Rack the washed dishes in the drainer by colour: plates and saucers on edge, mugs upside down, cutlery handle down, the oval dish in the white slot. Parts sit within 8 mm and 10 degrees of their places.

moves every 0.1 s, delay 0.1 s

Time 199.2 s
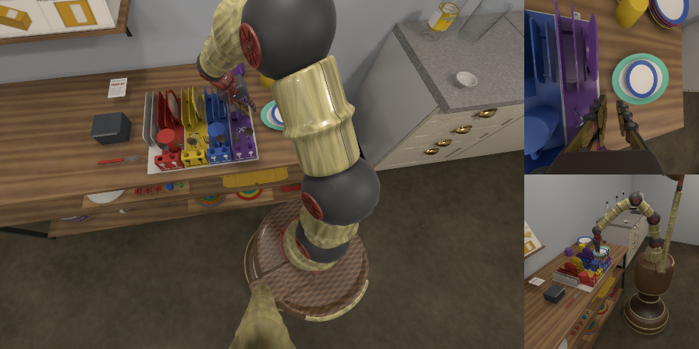C566 R492675399536592517591462514018e509544318

R545521520490504496500
R535527525493503497500
R518534527
R503535525
R497523515
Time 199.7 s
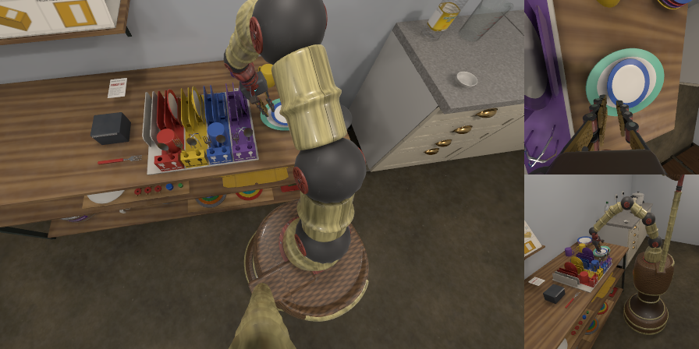C566 R506688410540592505590460514018e510553333

R498507506
hold
hold
hold
hold
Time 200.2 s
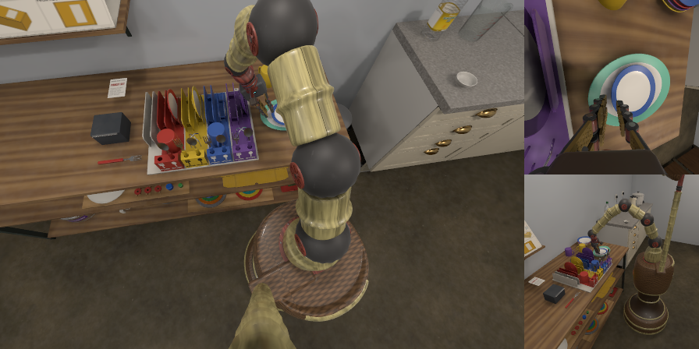C566 R505692413540591506590459514018e508557338

R499500500
R498499499
hold
hold
hold
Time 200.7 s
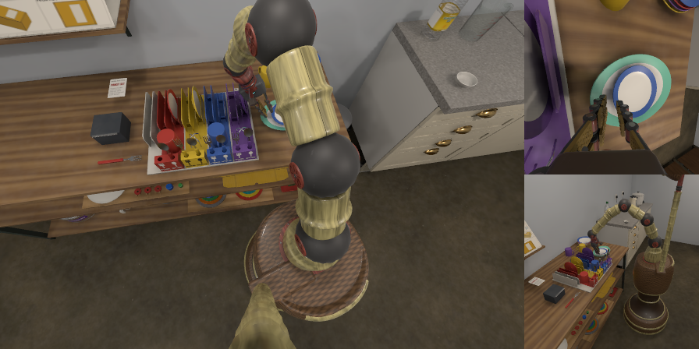C566 R505692413540591506590459514018e508557338

R507507503
R512515506
R513518506
R509512504500499500500
R507505501
R508501500
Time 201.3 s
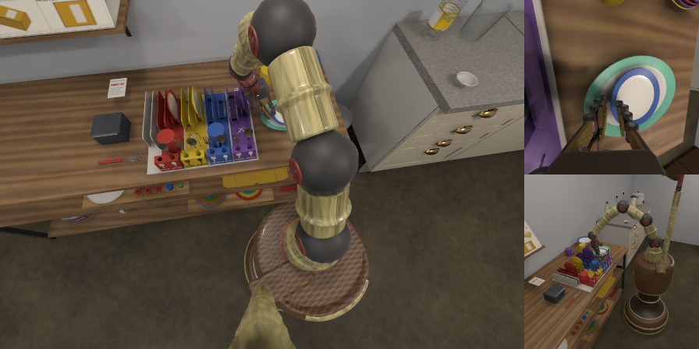C567 R509699415540591506590459515018e509561341

R512499501
R515498501
R509493501
R501489500
R496490499
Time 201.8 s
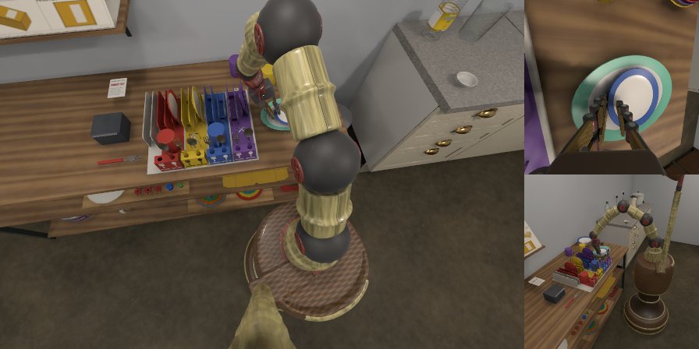C567 R514699416540591506590459515018e511561342

R496496498
hold
hold
hold
hold
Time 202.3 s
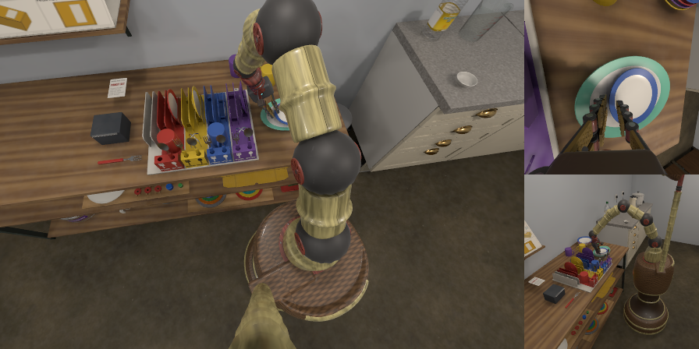C566 R512697415540591506590459515018e511560341

hold
hold
R501498498
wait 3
R503503501
R505508502
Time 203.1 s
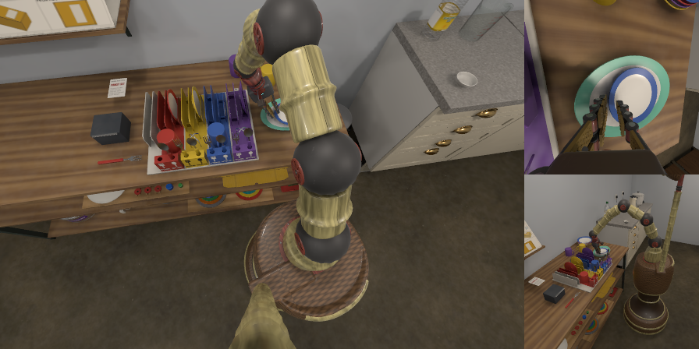C566 R512697415540591506590459515018e511560341

R506510501
R505507500
R504503500
hold
hold
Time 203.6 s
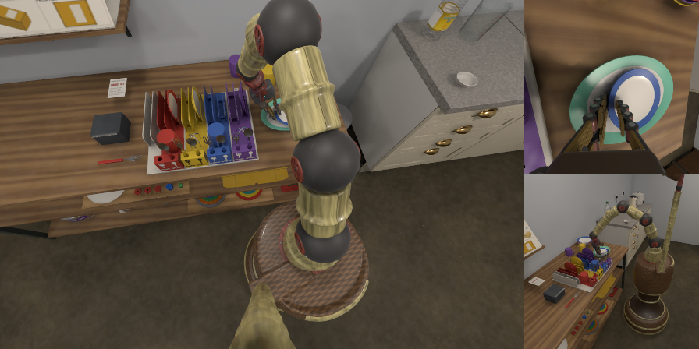C566 R515701416540591506590459515018e512562343

R500499499
hold
hold
R500498499501501500482
hold
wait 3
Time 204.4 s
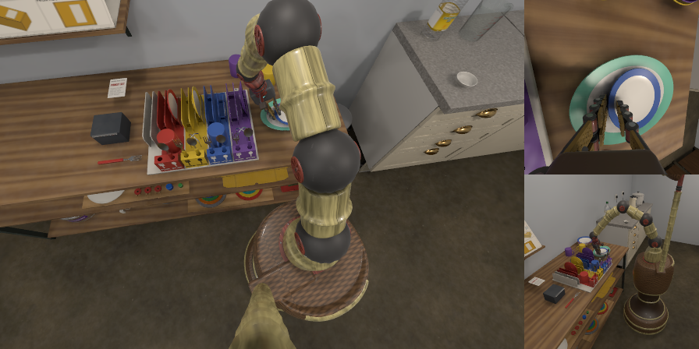C566 R514701416540591507590459514018e511562343

hold
hold
hold
hold
hold
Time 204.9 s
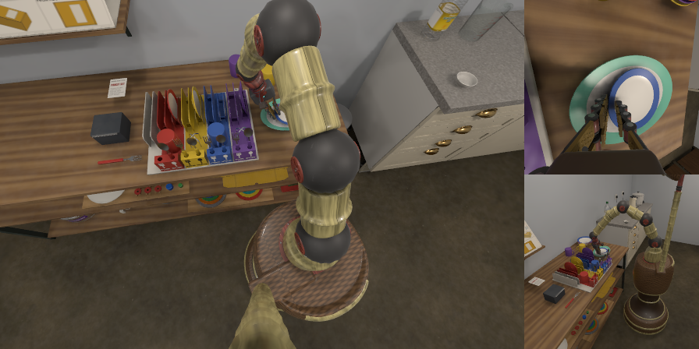C566 R514700416542591507590458513013e511562343

R502493500499499502500
R504481500
R509468501
R515460501
R519454501
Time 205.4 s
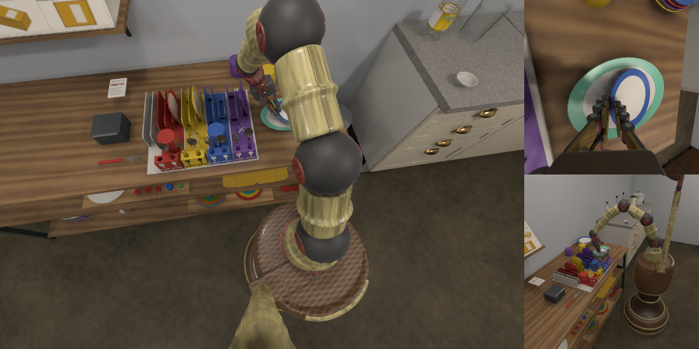C566 R516692417542591507590458514007e514556338

R520452501
R510453502501500502500
R492455503502500504500
R475456504505499506500
R466457504507498509500
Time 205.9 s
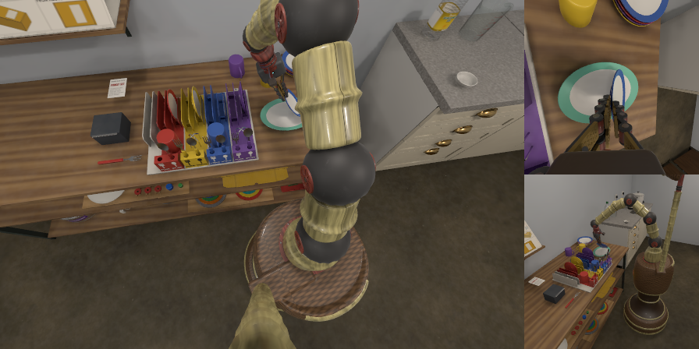C566 R520672418538592508591461514003e519547330

R463457504509498511500
R464457504509498512500
R464457504508497512500
R463458505507497512500
R462458505506497512500
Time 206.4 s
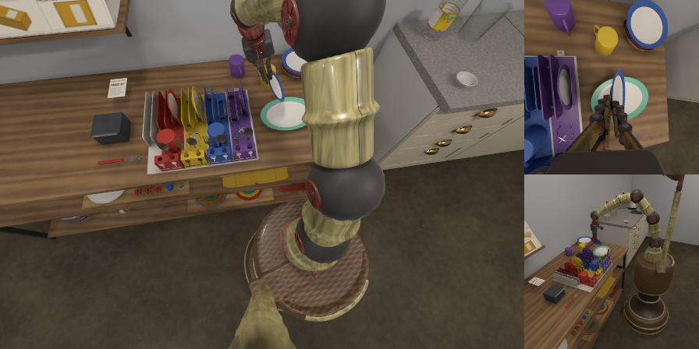C566 R500649421519595523597478514003e521537314

R461460504505497512500
R460460503504496512500
R459462502502496512500
R456467499501497512500
R452477496500497513500
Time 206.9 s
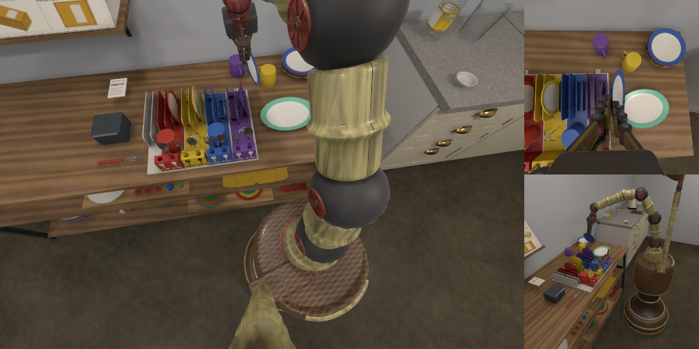C566 R480629423497595530598497518003e521534309

R454496493498497513500
R459517492497497513500
R468536494496497512500
R477547495496497512500
R486549497496498512500
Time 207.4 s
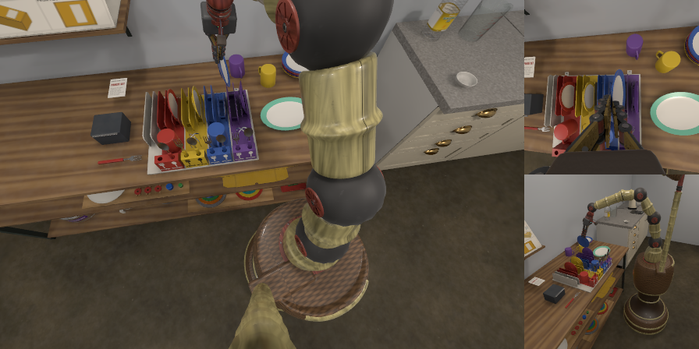C566 R460633420478594526596516522003e518536311

R492547498496498511500
R497534499497499507500
R500517499
R502503499500500501500
hold
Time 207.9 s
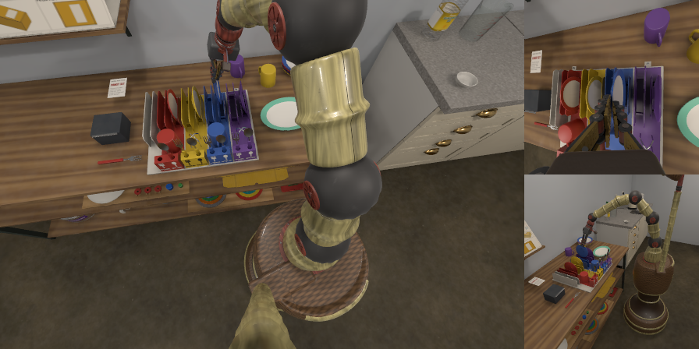C567 R455653419464591520592531523003e517541319

hold
hold
hold
R499508500
R499518501499500501500
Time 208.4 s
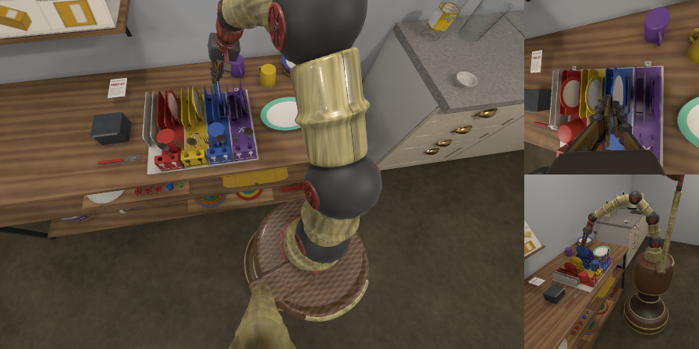C566 R455653419464591520592531523003e517541319

R502527501
R506527501
R506526499
R503523499
R501517499
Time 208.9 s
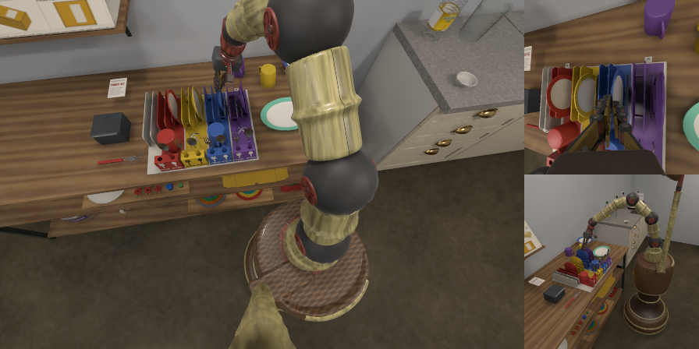C566 R456665419463591518592532523003e515545324

R500512499
R500504499
hold
hold
R501499499500500500512
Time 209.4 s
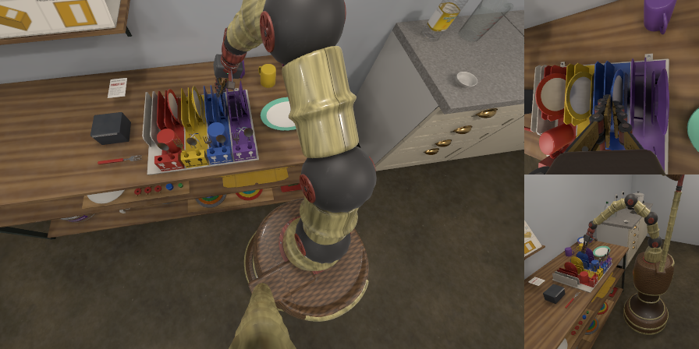C566 R455671419463591519592532523003e514548327

hold
hold
hold
hold
hold
hold
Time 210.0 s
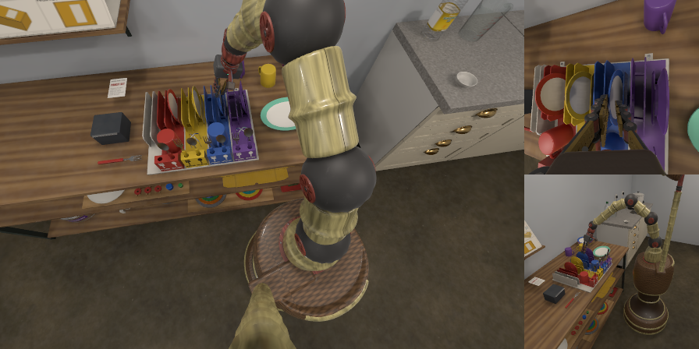C566 R455671419463591519592532523018e514548327

hold
R504491498
R508480496501499499500
R518469501502496495500
R530465513504491491500
R541470525506488487500
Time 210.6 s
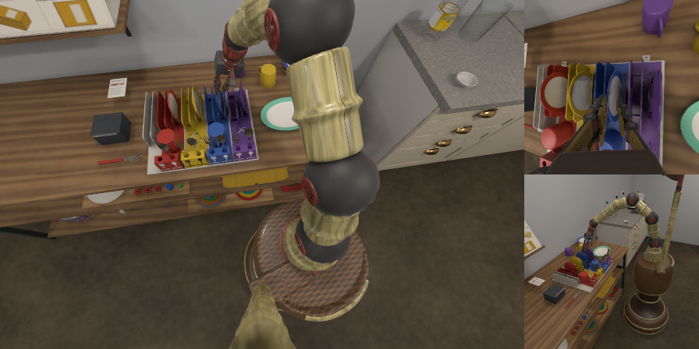C566 R460663420467592519592528527018e517544323

R547481532506487486500
R550492533506488485500
R551501533507488485500
R551507532507489485500
R551512531507489485500
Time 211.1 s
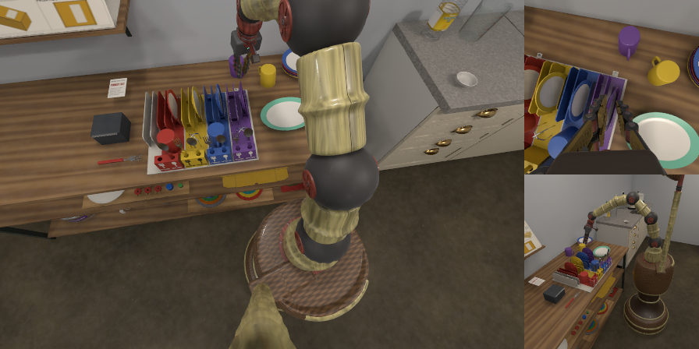C566 R481657434482596524588505547018e520545327

R550515530507490485500
R550517530507491485500
R549518530506492484500
R549519530506492484500
R548520530506492484500
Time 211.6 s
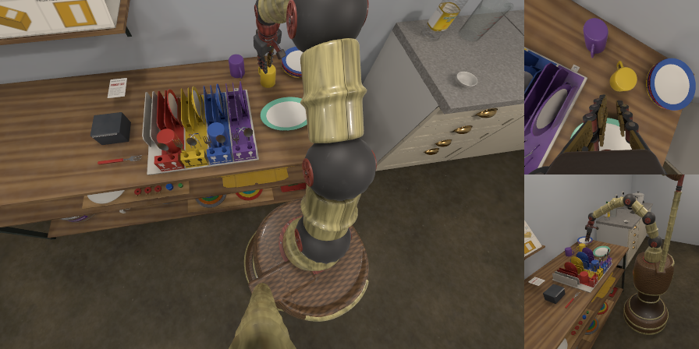C566 R505665450501595532577478560018e524551336

R547521530505493484500
R543524530505494484500
R539530531505494484500
R528537529504495484500
R512543524503495485500
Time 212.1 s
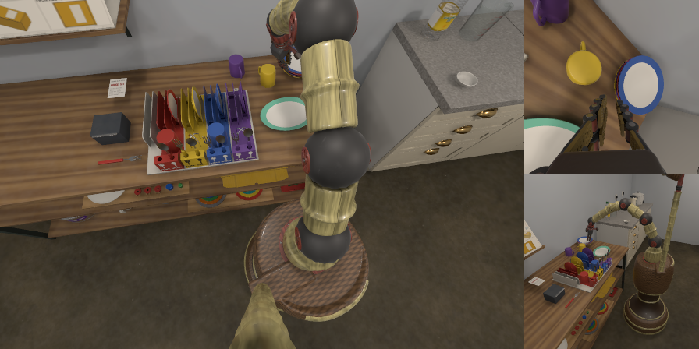C567 R528677466521589541560455566018e526562348

R500536516503496488500
R497519506
hold
hold
hold
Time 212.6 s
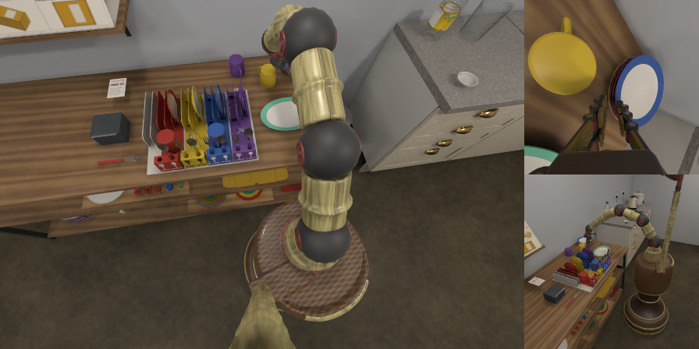C567 R531691472533583545548444567018e523574355

hold
hold
R498499499
R498499499
hold
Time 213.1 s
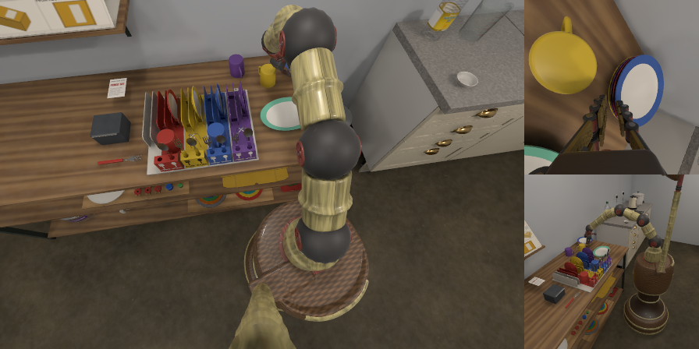C567 R530691473533583545548444567018e523574356

hold
hold
R503502503
R506506508
R507509509
R506507508501500500500
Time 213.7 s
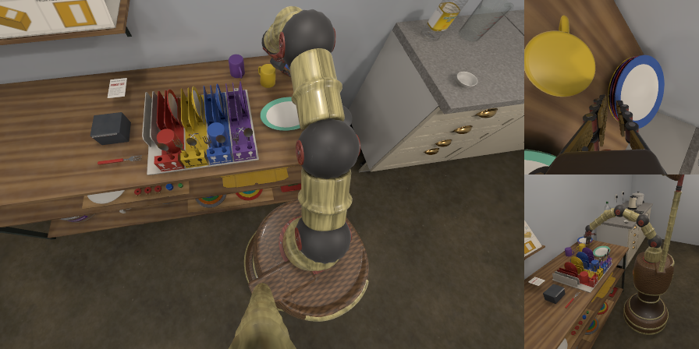C567 R532694475533583545548444568018e524577358

R504505505
R502503503
R499502498
R496502494
R494500491
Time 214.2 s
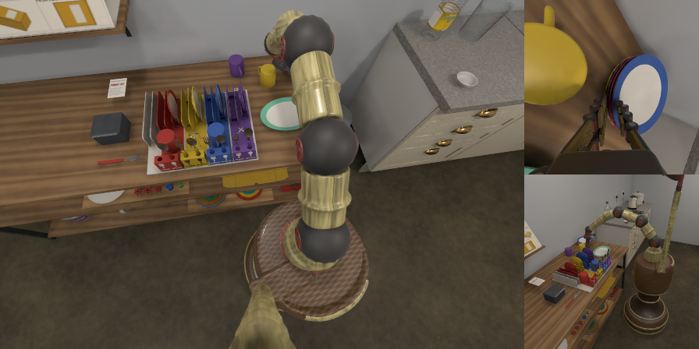C567 R533696477533583546548444567018e524579359

R494498490
R498493494
R501491500
R504495504
R504501504
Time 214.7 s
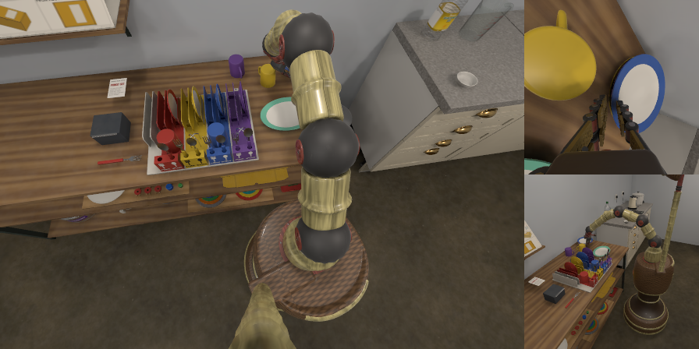C567 R532694476533583546548444567018e523578358

R503503501
hold
Re497501508
hold
hold
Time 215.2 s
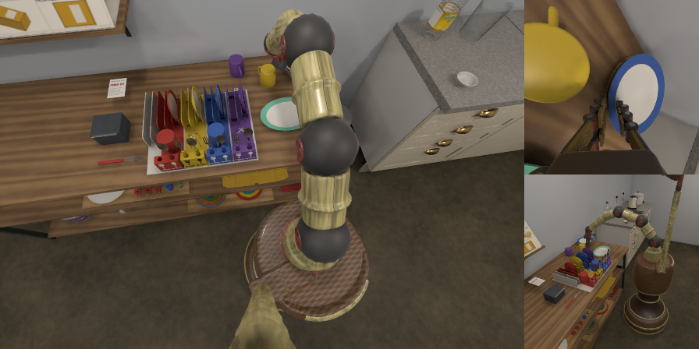C567 R533696477533583546548444567018e524578359

hold
hold
hold
R500497499
R500496498
hold
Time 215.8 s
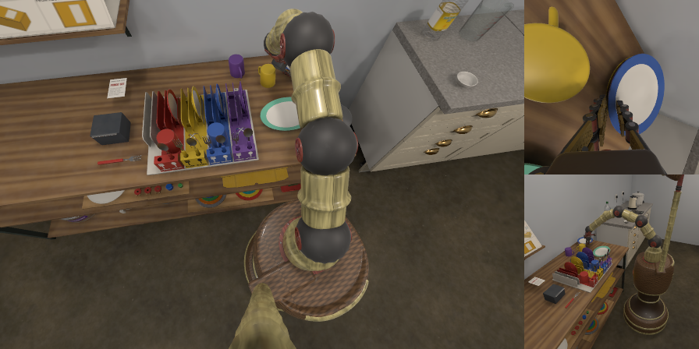C567 R533695477533583546548444567018e524578359

hold
hold
R500498498500500500482
hold
hold
hold
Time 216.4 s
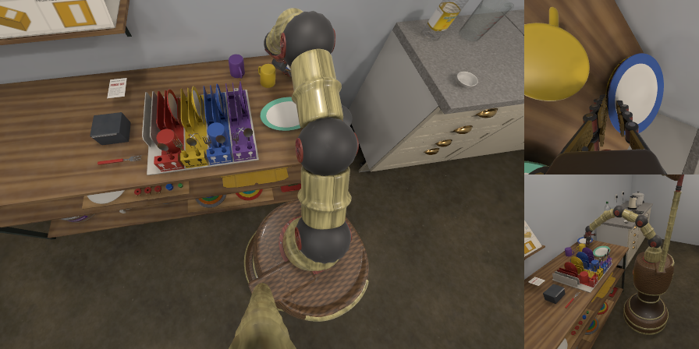C567 R533695476533583546548444567013e524578359

hold
hold
hold
hold
hold
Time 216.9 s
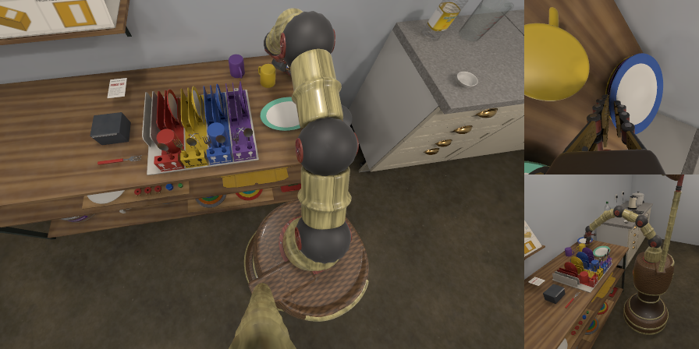C567 R533695476533582546548443567009e524578359

R500493499
R501483500
R502471502
R504463505
R506459507
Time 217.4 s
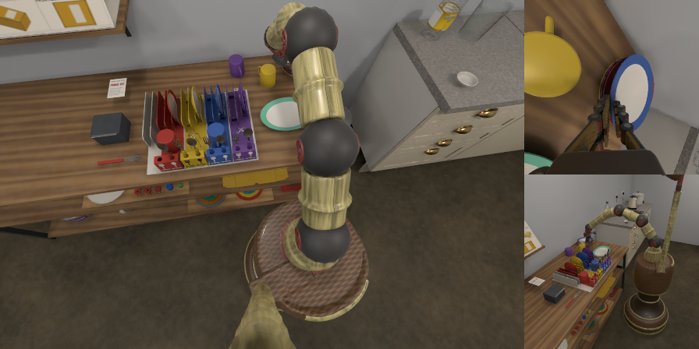C567 R534685478533582546548443567005e525573357

R507458509499500500500
R508458509
R507457509
R498459501500501501500
R484461489501502503500
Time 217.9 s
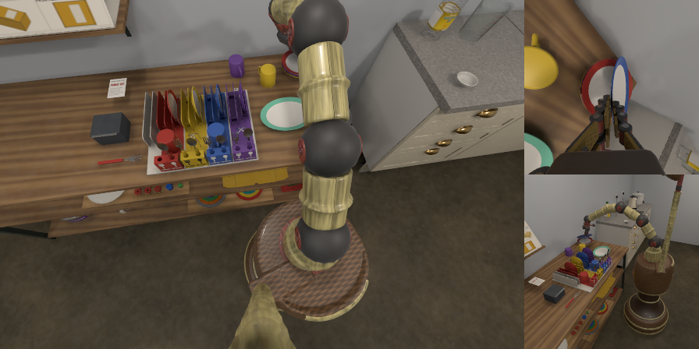C567 R536666482532583544549445567003e526567354

R470462476501504505500
R463463470501506509500
R461465469501507512500
R461468470501508513500
R460469472500508514500
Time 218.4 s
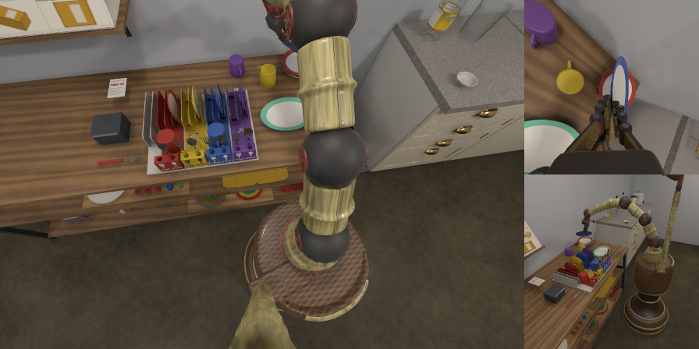C567 R521650470524587543562452562003e524556344

R458469473500508514500
R456470474500508514500
R454470475500509514500
R453470477499509515500
R452471480498509515500
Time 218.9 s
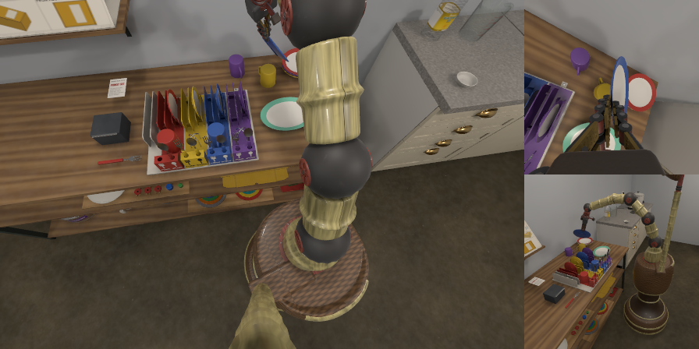C567 R500636457509591540580470551003e521546332

R452471481497509515500
R451473482496509515500
R450473483495509516500
R450473484495509516500
R450475482494508516500
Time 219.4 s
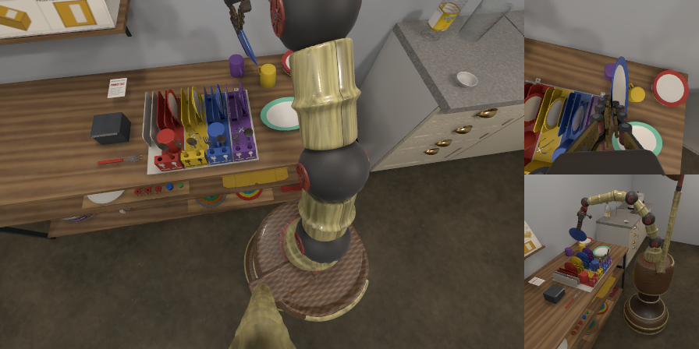C567 R472621447488594532593499537003e517543327

R450476481492507515500
R450479478491507515500
R450484475490506515500
R457494469492505513500
R466505462494503509500
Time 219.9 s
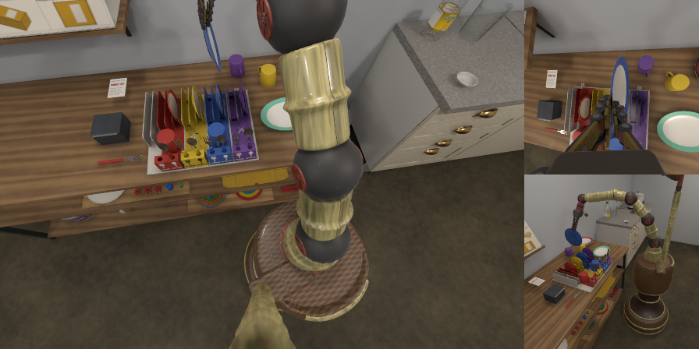C567 R448614435468593520593526525003e513543325

R481519457497502505500
R493530456
R502537463
R504538474
R504528486
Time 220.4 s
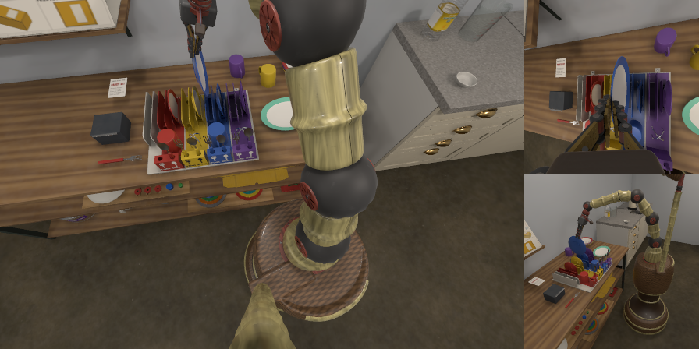C566 R443629417465592518592531522003e514538315

R502513495
hold
hold
hold
hold
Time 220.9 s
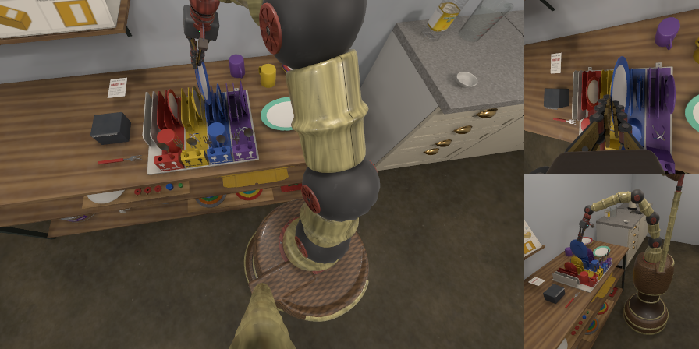C566 R443633415465592517592531522003e514538314

hold
R503498500
hold
R503498500
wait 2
R500506500500499502500
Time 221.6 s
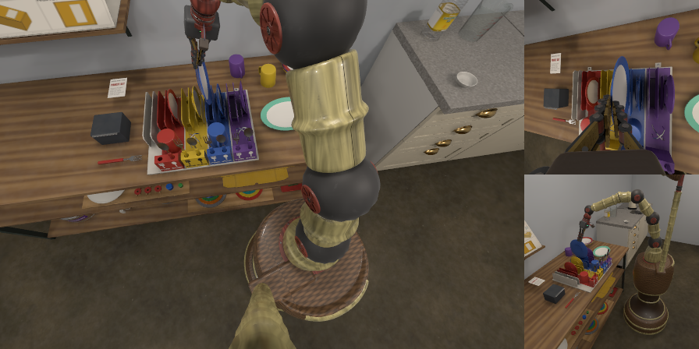C566 R443633416465592517592531522003e514538314

R500515500499498504500
R502522500
R505522500
R506522499
R506522499
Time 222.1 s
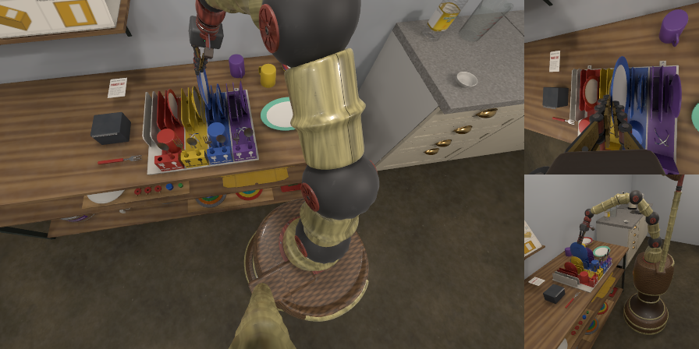C566 R444643416462591516591534523003e514541317

R504522500
R502524499
R501521499
R500514499
R500505499
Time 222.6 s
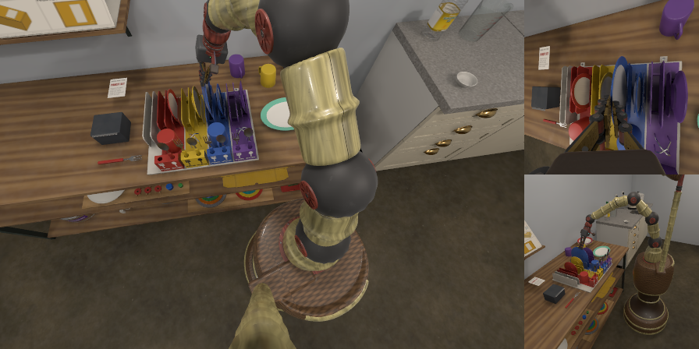C566 R444655416462591516591534523003e513544321

hold
hold
R501498499500500500512
hold
hold
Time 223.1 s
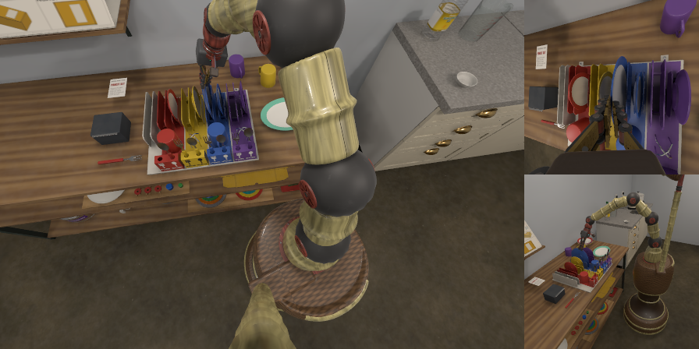C566 R444656416462591516591534523003e512544321

hold
hold
hold
hold
hold
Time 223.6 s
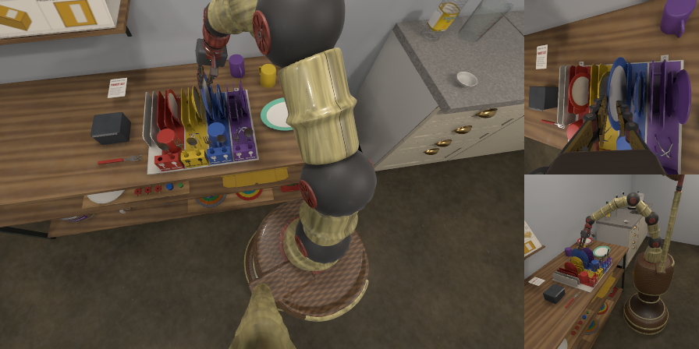C566 R444656416462591516591534523018e512544321

R503497500
R507487498
R513478498501500500500
R527478504503498497500
R540487512506496493500
R547499522508495489500
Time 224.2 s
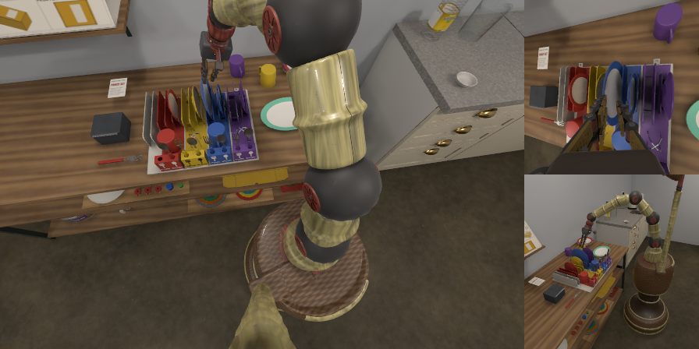C566 R454649418465592519592529527018e516541318

R547507528508495488500
R547512531508494487500
R547513531508494487500
R547513530508493487500
R546512530507493487500
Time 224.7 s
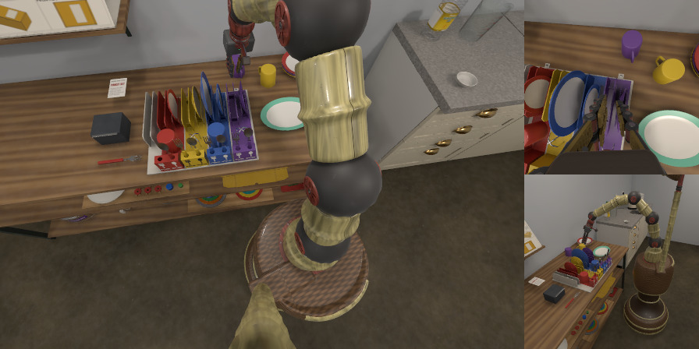C566 R477655433482594529592505539018e520543323

R546513531506493486500
R546513532506493486500
R546514531505493486500
R545514530504492486500
R545514530504492486500
